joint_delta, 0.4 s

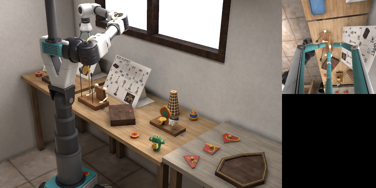R joints 104 -4 -90 67 -78 94 -58, 483 205 368, 0 0 -100, 63 -78 0, 30, tips 0 -21 200, 19 11 200, -19 11 200. Torso joints 397. Base. Camera -1298 -1364 1104, 77 48 -42, 53 -85 0

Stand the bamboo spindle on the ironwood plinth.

R446505466526462447514499t500499500i500499500m500499500 B500500500
